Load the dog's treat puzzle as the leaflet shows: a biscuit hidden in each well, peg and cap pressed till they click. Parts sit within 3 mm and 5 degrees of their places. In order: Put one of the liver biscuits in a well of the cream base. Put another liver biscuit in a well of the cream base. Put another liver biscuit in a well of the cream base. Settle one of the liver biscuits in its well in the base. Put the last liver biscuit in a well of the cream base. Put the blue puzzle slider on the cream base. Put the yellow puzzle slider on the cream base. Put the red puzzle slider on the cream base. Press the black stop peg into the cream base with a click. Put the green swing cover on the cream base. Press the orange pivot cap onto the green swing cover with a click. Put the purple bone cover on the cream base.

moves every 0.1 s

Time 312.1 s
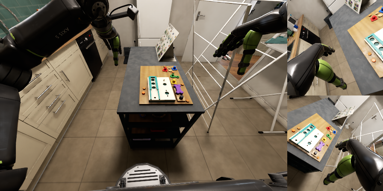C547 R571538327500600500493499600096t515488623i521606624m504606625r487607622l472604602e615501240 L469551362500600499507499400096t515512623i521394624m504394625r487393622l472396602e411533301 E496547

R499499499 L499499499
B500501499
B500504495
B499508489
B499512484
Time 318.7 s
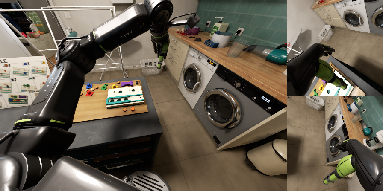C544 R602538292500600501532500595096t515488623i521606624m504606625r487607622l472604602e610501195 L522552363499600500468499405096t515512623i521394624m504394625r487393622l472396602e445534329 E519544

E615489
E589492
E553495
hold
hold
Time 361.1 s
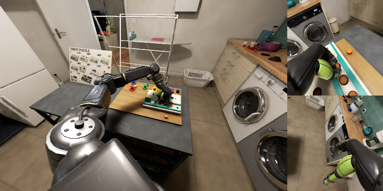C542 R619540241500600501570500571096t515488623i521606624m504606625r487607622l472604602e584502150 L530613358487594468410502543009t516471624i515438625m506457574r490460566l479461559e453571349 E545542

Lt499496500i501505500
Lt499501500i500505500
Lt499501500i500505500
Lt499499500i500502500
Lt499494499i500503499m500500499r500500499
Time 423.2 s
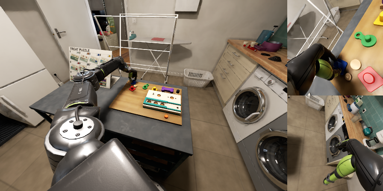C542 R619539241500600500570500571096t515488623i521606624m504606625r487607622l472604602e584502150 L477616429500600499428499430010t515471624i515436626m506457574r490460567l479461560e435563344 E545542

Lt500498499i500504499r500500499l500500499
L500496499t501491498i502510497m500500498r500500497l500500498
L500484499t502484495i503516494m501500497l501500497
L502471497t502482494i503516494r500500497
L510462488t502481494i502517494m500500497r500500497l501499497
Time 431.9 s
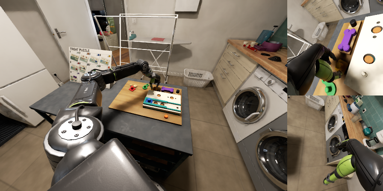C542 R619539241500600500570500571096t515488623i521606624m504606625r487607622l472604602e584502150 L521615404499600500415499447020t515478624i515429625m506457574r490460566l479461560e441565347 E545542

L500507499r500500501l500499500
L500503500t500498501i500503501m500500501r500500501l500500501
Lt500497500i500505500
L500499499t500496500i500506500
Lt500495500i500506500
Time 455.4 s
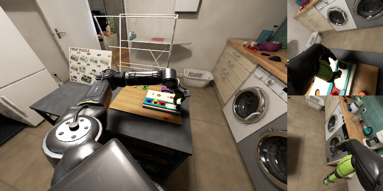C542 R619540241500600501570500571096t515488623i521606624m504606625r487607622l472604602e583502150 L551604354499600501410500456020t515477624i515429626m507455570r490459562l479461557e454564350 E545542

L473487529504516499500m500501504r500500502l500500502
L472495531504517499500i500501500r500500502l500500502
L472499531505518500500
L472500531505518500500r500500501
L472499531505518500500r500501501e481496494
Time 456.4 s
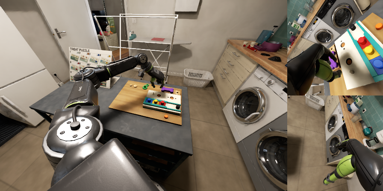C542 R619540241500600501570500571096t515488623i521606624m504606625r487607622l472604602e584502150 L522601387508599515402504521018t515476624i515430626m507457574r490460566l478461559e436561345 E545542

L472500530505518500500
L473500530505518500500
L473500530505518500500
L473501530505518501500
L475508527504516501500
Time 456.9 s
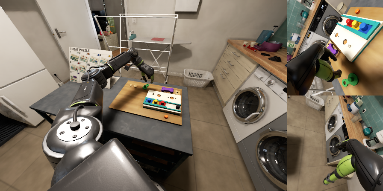C542 R619540241500600501570499571096t515488623i521606624m504606625r487607622l472604602e584502150 L508601404515597520415503552018t515476624i515430626m507457574r490460566l478461559e444562348 E545542

L479517522504514500500
L487522514503509500500
L494521506502504501500
L498512501
hold
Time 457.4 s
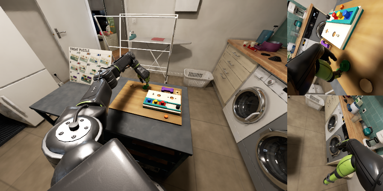C542 R619540241500600500570500571096t515488623i521606624m504606625r487607622l472604602e584502150 L501610411518596521423501564018t515476624i515430626m507457574r490460566l478461559e454564350 E545542

hold
hold
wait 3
L500498498
hold
hold
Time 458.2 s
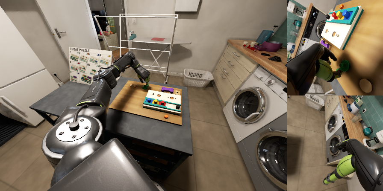C542 R619540241500600500570500571096t515488623i521606624m504606625r487607622l472604602e584502150 L501610411518596521423500564018t515476624i515430626m507457574r490460566l478461559e454564350 E545542

hold
L501506499500501500500
L502513499t501497501i500503500
L502515499t500497500i500505499r500500499
L500512499t500497500i500504500r500499500
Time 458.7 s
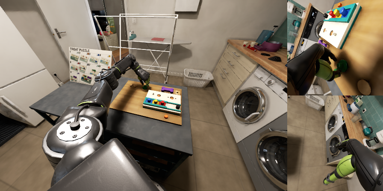C542 R619540241500600500570500571096t515488623i521606624m504606625r487607622l472604602e584502150 L502614411518596521423500564016t515475624i515432626m507457574r490460566l478461559e456566350 E545542

L500507499t500497499i500504499r500500499
L500502499t501494499i501506499m500500497r500500498l501500498
Lt500499500i500501500m499500500r500500501l501500500
Lt500496499i500504499m500500499r500500499l500500499
Lt500498501i500501501m500500502r500500502l500500501
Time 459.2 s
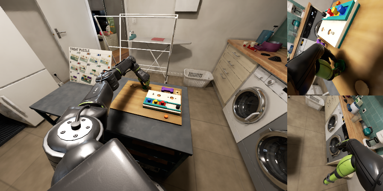C542 R619540241500600500570500571096t515488623i521606624m504606625r487607622l472604602e584502150 L502617411518596521423500564008t515470624i516437625m506457573r490460565l479461559e456567350 E545542

Li500502501r500500501l500500501
Lt500498501i500502501
Lt500496500i500505500
hold
Lt500495499i501505499r500500499
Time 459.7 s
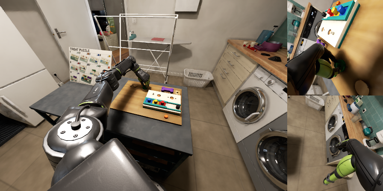C542 R619540241500600500570500571096t515488623i521606624m504606625r487607622l472604602e584502150 L502617411518596521423500564004t515468625i515440626m507457574r490460566l479461560e456567350 E545542

Lt500492497i501508497m500500497r500500497l500500497
hold
L500493499t500490497i501509497m500500497r500500497l501500497
L500481499t501491498m500500497r500500497l501499498
L501470498500497500500m500500497l501499498e489488500
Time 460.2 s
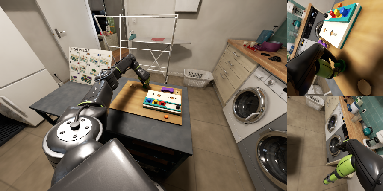C542 R619540241500600500570500571096t515488623i521606624m504606625r487607622l472604602e584502150 L502612411518596521423500564003t515467624i516441626m507456570r490460562l479460556e455565350 E545542

L504464494500491500500m500500497r500500497l500500498e475487498
L507468490500485500500m500500497r500500497l500500498
L508478488500482500500
L509486488500482499500m500500497r500499498l500499498
L510492488500482499500
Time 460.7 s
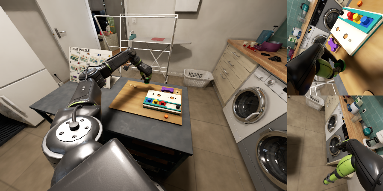C542 R619539241500600500570500571096t515488623i521606624m504606625r487607622l472604602e584502150 L506600406511596525408500539004t515467624i516441626m507456566r490459559l479459553e441561347 E545542

L510495489500481499500
L510497488500481500500m500499499r500499499
L510497488500482500500
L510497488500482499500
L510498488500481499500
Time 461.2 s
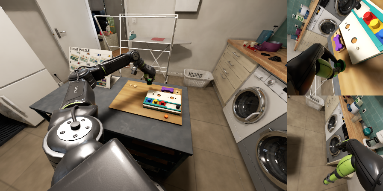C542 R619539241500600500570500571096t515488623i521606624m504606625r487607622l472604602e584502150 L511600401502596527400500509004t515467624i516441626m507455564r490458558l479459552e432560343 E545542

L510499488500481499500
L510498489500482499500
L510499489500482500500
L510499489500481500500
L511498488500481500500
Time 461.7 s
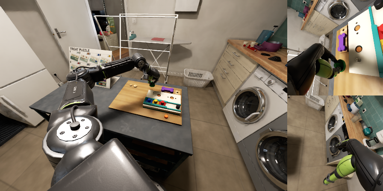C542 R619539241500600500570500571096t515488623i521606624m504606625r487607622l472604602e584502150 L516600395492596527404500471004t515467624i516441626m507455564r490458558l479459552e430559343 E545542

L510499488500481500500e508498504
L510499488500481500500e511499505
L510499489500481499500e511499505
L510499489499481499500e515502506
L510499489499481500500e518503507
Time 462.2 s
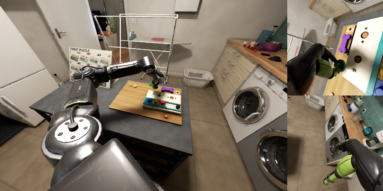C542 R619539241500600500570500571096t515488623i521606624m504606625r487607622l472604602e584502150 L521600389483596522421500439004t515467624i516441626m507455564r490458558l479459552e436560345 E545542

L510500488500482500500
L510499489500482500500
L510500489499481500500
L509502489500481501500
L509504489500481501500
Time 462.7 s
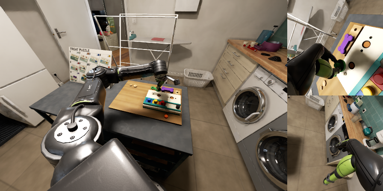C542 R619539241500600500570500571096t515488623i521606624m504606625r487607622l472604602e584502150 L526601383476596515447500415004t515467624i516441626m507455564r490458558l479459552e447561349 E545542

L508508490500485500500
L505513493500490500500
L502512496500494500500
L500506499
hold
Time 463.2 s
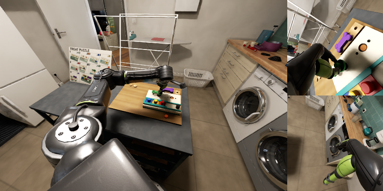C542 R619539241500600500570500571096t515488623i521606624m504606625r487607622l472604602e584502150 L528606381474596511459500409004t515467624i516441626m507455564r490458558l479459552e454564350 E545542

hold
hold
L499501499499500501500
L499504499
L499507499
L499508500
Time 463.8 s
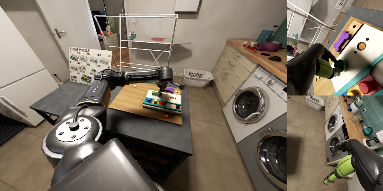C542 R619539241500600501570500571096t515488623i521606624m504606625r487607622l472604602e584502150 L527608380473596510459498409004t515467624i516441626m507455564r490458558l479459552e454565350 E545542

L499508500
L499507500
hold
L500500499
L500499499
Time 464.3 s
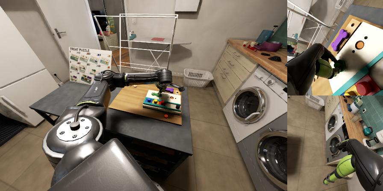C542 R619539241500600501570500571096t515488623i521606624m504606625r487607622l472604602e584502150 L527611381473596510459498409004t515467624i516441626m507455564r490458558l479459552e454566349 E545542

hold
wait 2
Lt501495499i501504499
L499500499t499500500i500501500
Lt500502500i500498500
L500497499t500504500i499496500
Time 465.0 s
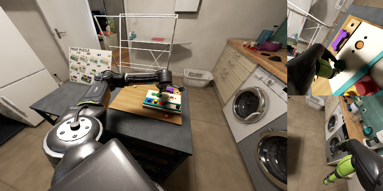C542 R619539241500600501570500571096t515488623i521606624m504606625r487607622l472604602e584502150 L527611380473596510459499409006t515468625i516440626m507455564r490458558l479459552e454566350 E545542

L500485499t500508499i499491499m500500502r500500502l500500502
L500473496500501500500t500501500i499498500m500502503r500502503e501487502
L501473486498508498500t500508500i500491500m500501503r500503503
L501480476497514497500r500502503l500500502
L502489472496517497500m500502504l501502503
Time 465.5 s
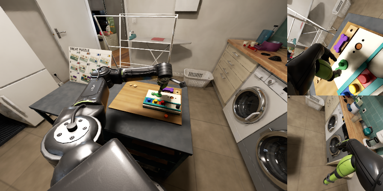C542 R619539241500600500570500571096t515488623i521606624m504606625r487607622l472604602e583502150 L528602376476596511452498412016t515475625i515432626m507456567r490461561l478459554e451562350 E545542

L503496470495517496500m499500506r500500502l501502503
L503499471495517496500m499500506r500500502l501501503
L502499471495518496500r500500502l500500502
L503499471495518496500l500500502
L503499471495517496500r500499501
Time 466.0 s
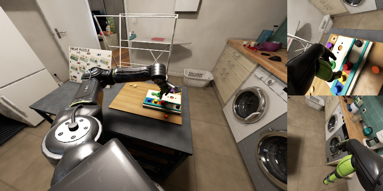C542 R619539241500600500570500571096t515488623i521606624m504606625r487607622l472604602e584502150 L531600359487599508424495436022t515479624i515427626m506457574r490461564l479461558e443562348 E545542

L503499471495517496500r500499501
L503499471495517496500
L503501471495517496500r500499501
L503505472496517497500
L502514475496515497500
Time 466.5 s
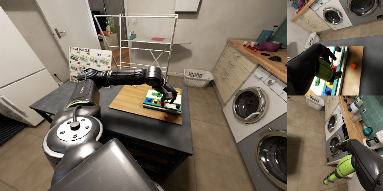C542 R619539241500600501570500571096t515488623i521606624m504606625r487607622l472604602e584502150 L533601345495600503408496461022t515479624i515427626m506457574r490460565l479461559e438562346 E545542

L502523480496512497500
L501526488498508498500
L500522496e497503498
L500513499
hold
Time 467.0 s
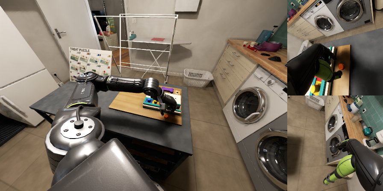C542 R619540241500600501570499571096t515488623i521606624m504606625r487607622l472604602e584502150 L534613337498600499403498475022t515479624i515427626m506457574r491460566l479461559e436565345 E545542

hold
hold
L499506501
L499514501t501499500i500502500
L499516501t501494499i501506499m500500499
